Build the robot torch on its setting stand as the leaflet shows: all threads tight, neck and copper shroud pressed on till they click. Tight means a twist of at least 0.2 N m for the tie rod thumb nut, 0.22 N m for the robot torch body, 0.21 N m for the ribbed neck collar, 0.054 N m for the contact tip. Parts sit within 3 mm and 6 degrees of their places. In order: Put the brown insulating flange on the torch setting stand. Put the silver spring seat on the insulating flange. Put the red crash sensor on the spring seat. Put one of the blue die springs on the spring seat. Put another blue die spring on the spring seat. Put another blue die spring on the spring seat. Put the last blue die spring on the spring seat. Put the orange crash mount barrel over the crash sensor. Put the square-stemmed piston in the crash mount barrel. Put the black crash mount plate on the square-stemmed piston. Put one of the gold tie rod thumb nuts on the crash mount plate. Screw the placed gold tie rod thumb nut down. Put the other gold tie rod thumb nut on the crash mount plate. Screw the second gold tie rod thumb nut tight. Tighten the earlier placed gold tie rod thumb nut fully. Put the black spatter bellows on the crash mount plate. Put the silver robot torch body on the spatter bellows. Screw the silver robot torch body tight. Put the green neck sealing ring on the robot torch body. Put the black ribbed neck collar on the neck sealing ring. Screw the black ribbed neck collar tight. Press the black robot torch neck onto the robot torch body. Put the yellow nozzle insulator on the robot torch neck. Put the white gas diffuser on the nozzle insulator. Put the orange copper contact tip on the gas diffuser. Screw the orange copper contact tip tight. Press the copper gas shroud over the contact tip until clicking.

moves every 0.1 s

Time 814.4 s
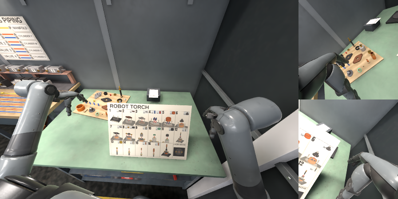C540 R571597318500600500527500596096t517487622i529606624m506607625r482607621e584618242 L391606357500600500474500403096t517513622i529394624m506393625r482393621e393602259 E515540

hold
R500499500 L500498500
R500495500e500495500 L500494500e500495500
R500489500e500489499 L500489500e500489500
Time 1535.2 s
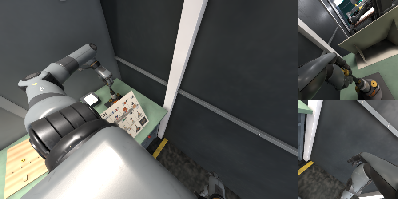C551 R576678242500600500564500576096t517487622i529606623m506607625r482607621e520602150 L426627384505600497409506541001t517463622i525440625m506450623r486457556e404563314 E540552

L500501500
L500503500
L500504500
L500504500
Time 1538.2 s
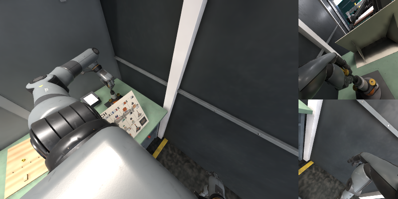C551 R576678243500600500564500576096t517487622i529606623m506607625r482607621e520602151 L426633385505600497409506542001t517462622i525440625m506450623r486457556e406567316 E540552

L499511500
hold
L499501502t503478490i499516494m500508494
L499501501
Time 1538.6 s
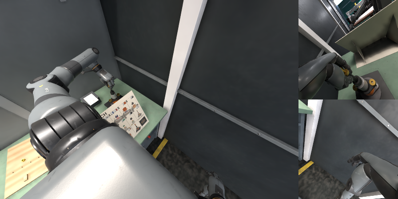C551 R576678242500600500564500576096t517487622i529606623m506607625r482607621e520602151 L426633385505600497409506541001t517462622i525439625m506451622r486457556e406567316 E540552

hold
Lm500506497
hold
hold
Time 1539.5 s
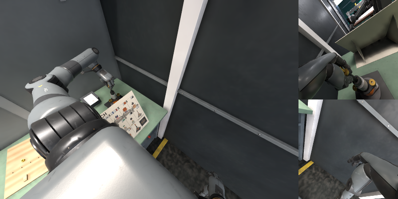C551 R576678242500600500564500576096t517487622i529606623m506607625r482607621e520602150 L426633385505600497409506541000t517462622i525439625m506452622r486457556e406567315 E540552

L500499500
L500497500i499518493m500504497
hold
hold
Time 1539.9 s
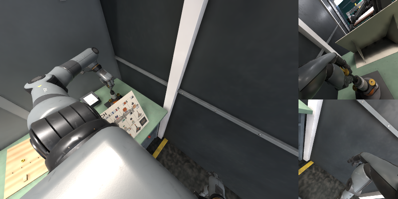C551 R576677242500600500564500576096t517487622i529606623m506607625r482607621e521602150 L426633384505600496409506541000t517462622i525439625m506452622r486457556e406567314 E540552

hold
hold
L500499499
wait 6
Lm500503498
Lt503479491i499517493
Lt501490496i499508497m500502499
Lt500501500i500501500m500501500
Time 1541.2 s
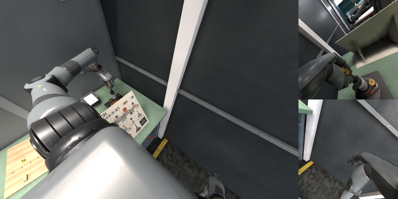C551 R576678242500600500564500576096t517487622i529606623m506607625r482607621e520602150 L426633384505600497409506541001t517462622i525438625m506451622r486457556e405567314 E540552

Li500499500m500499500
Lt500501500i500499500m500498500
L500500499t500501500i500499500m500497500
Lt500503500i500498500m500496500
Lt500511501i501492499m500483501r500502504
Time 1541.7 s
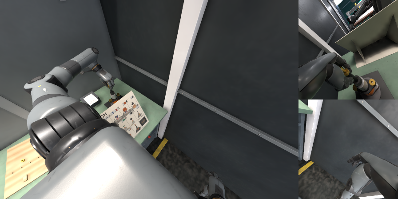C551 R576678242500600500564500576096t517487622i529606623m506607625r482607621e520602150 L426633384505600497409506541006t517465622i525435625m506449622r486457556e405567314 E540552

Lt500516501i501486499m500473502r500501505
Lt500512501i501491499m500474501r500501505
Li500497500m500489501r500501506
Li500502500m500500501
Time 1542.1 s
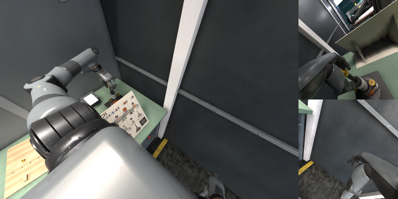C551 R576678242500600500564500576096t517487622i529606623m506607625r482607621e520602150 L426633384505600497409506541040t517479623i526424624m506422623r487459563e405567315 E540552

Lt500501500m500504501r500501504
hold
hold
L501495500m500501500
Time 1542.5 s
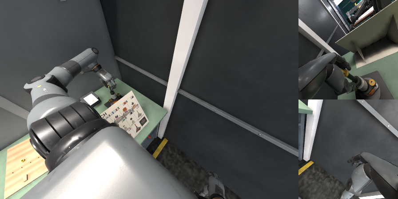C551 R576678242500600500564500576096t517487622i529606623m506607625r482607621e520602150 L426633384505600497409506541038t517480623i526426625m506425624r487460566e405567314 E540552

L502490499
L502484499
L502479499
L502475499501500501500
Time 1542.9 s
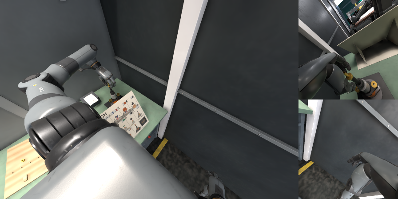C551 R576678242500600500564500576096t517487622i529606623m506607625r482607621e520602150 L427626384505600497409506541038t517480623i526426625m506426624r487460566e404564313 E540552

L501474499502500503500
L501477499502500503500
L501481499501500503500e496486497
L500489500501500502500
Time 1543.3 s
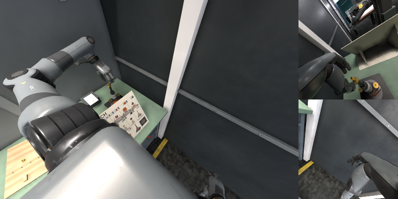C551 R576678242500600500564500576096t517487622i529606623m506607625r482607621e520602150 L427616384501600500409501541038t517480623i526426625m506426624r487460566e401557311 E540552

hold
L500500500
hold
hold
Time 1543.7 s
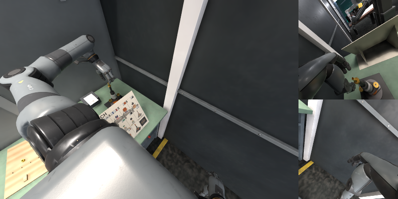C551 R576678242500600500564500576096t517487622i529606623m506607625r482607621e520602150 L427615384500600500409500541038t517480623i526426625m506426624r487460566e401556311 E540552

L500494499
L500488500
L500490500
hold
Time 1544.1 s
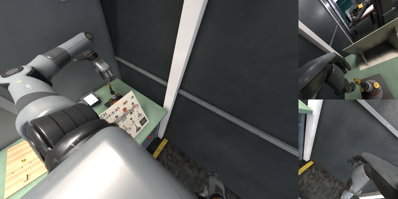C551 R576678242500600500564500576096t517487622i529606623m506607625r482607621e520602150 L427612384500600500409500541038t517480623i526426625m506426624r487460566e400555311 E540552

hold
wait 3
Lt500504501i501495501m500504498
Lt499514502i501485502m500517488
Lt500524500i502477501m500528469
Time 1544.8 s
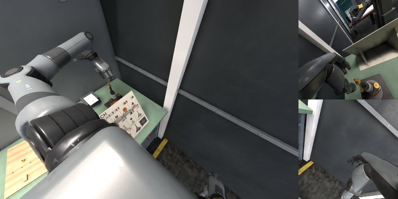C551 R576678242500600500564500576096t517487622i529606623m506607625r482607621e520602150 L427612384500600500409500541043t517486625i527419626m506433620r487460566e400555311 E540552

Lt500526498i502478499m500523460
Lt501519497i502484497m500511467
Lm500503486
Lm500501494
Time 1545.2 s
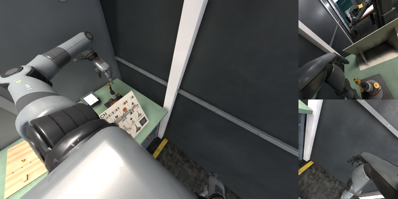C551 R576678242500600500564500576096t517487622i529606623m506607625r482607621e520602150 L427612384500600500409500541069t517512622i529395624m506456579r487460566e400555311 E540552

Lm500500496
hold
B496500500
B490500500
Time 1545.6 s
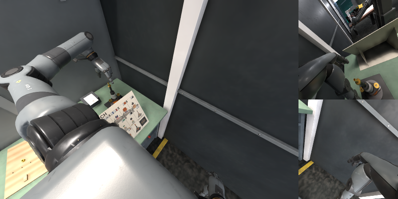C551 R576678242500600500564500576096t517487622i529606623m506607625r482607621e520602150 L427612384500600500409500541071t517513622i529395624m506456575r487460566e400555310 E540552

B483500500
B476500501
B468500501
B462500501
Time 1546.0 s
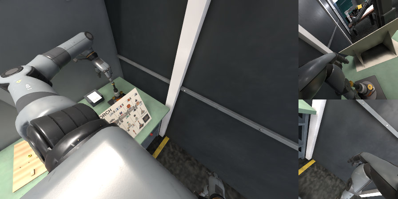C551 R576678242500600500564500576096t517487622i529606623m506607625r482607621e520602150 L427612384500600500409500541071t517513622i529395624m506456575r487460566e400555310 E540552

B456500501
B451500501
B446500501
B441500501
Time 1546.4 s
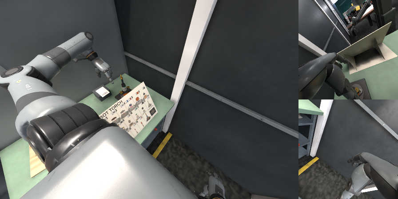C551 R576678242500600500564500577096t517487622i529606623m506607625r482607621e520602150 L427612384500600500409500541071t517513622i529395624m506456575r487460566e400555310 E540552

B437500501
B434500501
B432500501
B430500502
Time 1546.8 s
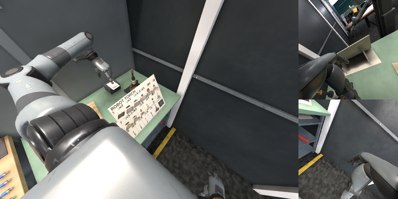C551 R576678242500600500564500576096t517487622i529606623m506607625r482607621e520602150 L427612384500600500409500541071t517513622i529395624m506456575r487460566e400555310 E540552

B429500502
B428500502
B429500501
B430500501
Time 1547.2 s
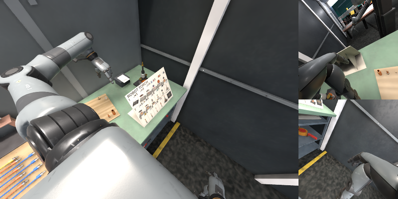C551 R576678242500600500564500576096t517487622i529606623m506607625r482607621e521602150 L427612384500600500409500541071t517513622i529395624m506456575r487460566e401555311 E540552

B432500501
B435500502
B439500502
B442500501
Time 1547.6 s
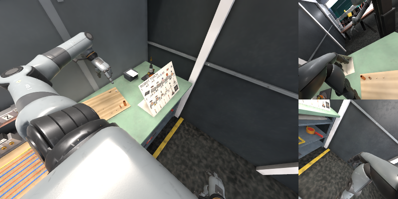C551 R576678242500600500564500576096t517487622i529606623m506607625r482607621e521602151 L427612384500600500409500541071t517513622i529395624m506456575r487460566e401555311 E540552

B447500501
B452500501
B458500501
B463500500
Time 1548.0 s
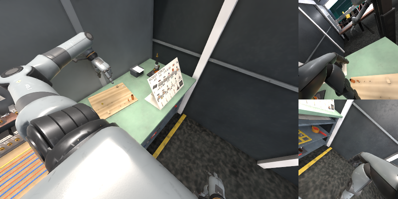C551 R577678242500600500564500576096t517487622i529606623m506607625r482607621e521602151 L427612384500600501409500541071t517513622i529395624m506456575r487460566e401556311 E540552

B470500500
B477500500
B484500500
B492500500
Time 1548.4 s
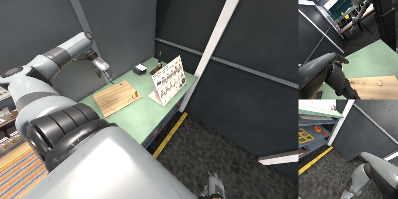C551 R577678243500600500564500576096t517487622i529606623m506607625r482607621e521602151 L427612384500600501409500541071t517513622i529395624m506456575r487460566e401556311 E540552

hold
hold
hold
hold
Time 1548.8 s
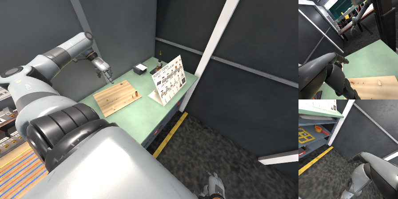C551 R576678242500600500564500576096t517487622i529606623m506607625r482607621e520602150 L427612384500600500409500541071t517513622i529395624m506456575r487460566e400555310 E540552

hold
hold
hold
hold
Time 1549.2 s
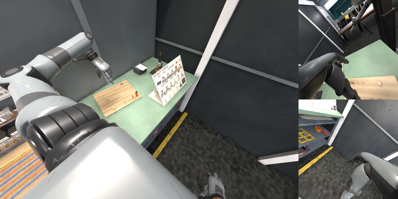C551 R576678242500600500564500576096t517487622i529606623m506607625r482607621e520602150 L427612384500600500409500541071t517513622i529395624m506456575r487460566e401555311 E540552

L494515503500491500500t500496501i500505501
L487532506500480500500t500490501i499510501
L481544508500473500500t500490501i499512501
L478550510500470500500t500488500i499512500e497519491
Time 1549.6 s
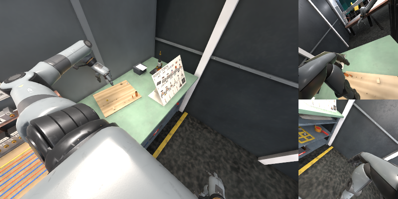C551 R576678242500600500564500576096t517487622i529606623m506607625r482607621e520602150 L422623386500600500402500517057t517504623i528405625m506456575r487460566e399561308 E540552

L478553510500469500500t500487500i499512500e498520490
L479553511501468500500t499487500i499511500e499521490
L479552510501468500500t499486500i499512500
L479552510501469500500t500487500i499512500
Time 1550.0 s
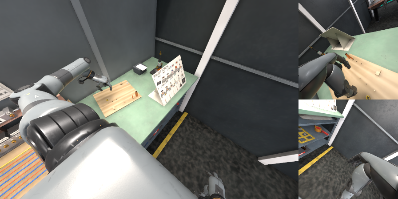C551 R576677242500600500564500576096t517487622i529606623m506607625r482607621e520602150 L413646391500600499404500470034t517488623i527420625m506456575r487460566e400570305 E540552

L481550509501471501500t500490500i499512500
L483545508501475501500t500493500i499506500
L487536506501481501500t500497500
L492526504501488501500t500496499i499509498m500500499r500500499
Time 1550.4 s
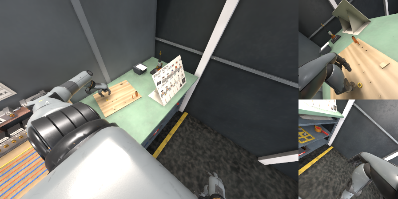C551 R576677242500600500564500576096t517487622i529606623m506607625r482607621e520602150 L406666394500600499422500438018t517478623i526430625m506456575r487460566e404580304 E540552

L497513502501494500500t500501500i500503500m500500501r500500501
L499503500501498500500t500499500i500501500m500500501r500500501
Lt501489498i499509497m500500499r500500499
Lt500499500i500499500m500500499r500500499
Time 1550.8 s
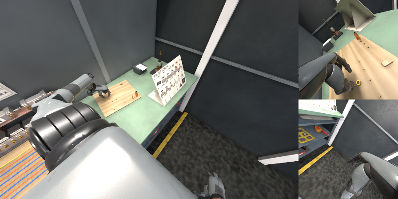C551 R576678242500600500564500576096t517487622i529606623m506607625r482607621e520602150 L405669395500600500425500434011t517474623i525436624m506456575r487460567e404582304 E540552

Lt500497500i500502500
Lt500504501i501494502m500500501r500500501
Lt500502501
L500500500
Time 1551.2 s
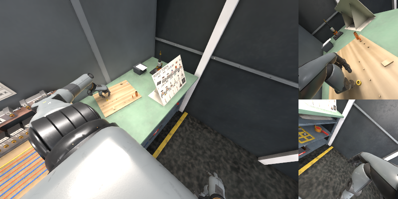C551 R576678242500600500564500576096t517487622i529606623m506607625r482607621e520602150 L405669395500600500425500434012t517474623i525434625m506456575r487460567e404582304 E540552

L500501500
L498508497
L496515494
L495517494
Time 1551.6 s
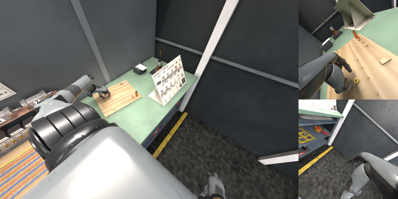C551 R576678242500600500564500576096t517487622i529606623m506607625r482607621e520602150 L404672393500600500425500434014t517475624i525433625m506456575r487460567e406584305 E540552

L497514496
L499511497
L500507499
hold
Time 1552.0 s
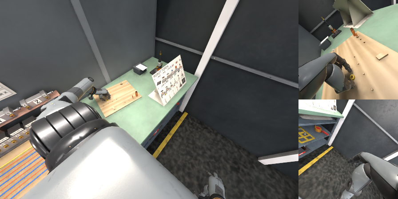C551 R576678242500600500564500576096t517487622i529606623m506607625r482607621e520602150 L403677392500600500425500434014t517475624i525433625m506456575r487460567e408587306 E540552

hold
L500500500
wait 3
L500500500
L500501500
L500502500
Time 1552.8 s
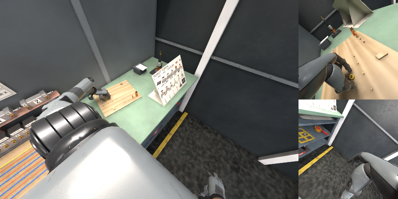C551 R576678242500600500564500576096t517487622i529606623m506607625r482607621e520602150 L403678392500600500425500434014t517475624i525433625m506456575r487460567e409587306 E540552

L500503500
hold
L500502500
L500502500
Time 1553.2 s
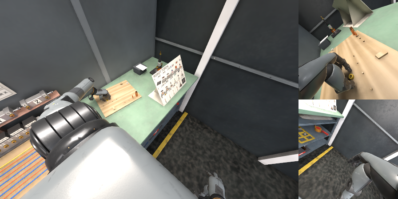C551 R576678242500600500564500576096t517487622i529606623m506607625r482607621e520602150 L403679392500600500425500434014t517475624i525433625m506456575r487460567e410588307 E540552

L500502500
L500500500i500499500
hold
hold
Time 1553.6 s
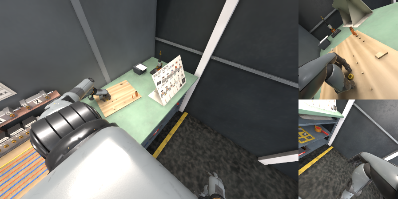C551 R576678242500600500564500576096t517487622i529606623m506607625r482607621e520602150 L403679392500600500425500434014t517475624i525433625m506456575r487460567e410588307 E540552

hold
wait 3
L500500499
Li500499500
hold
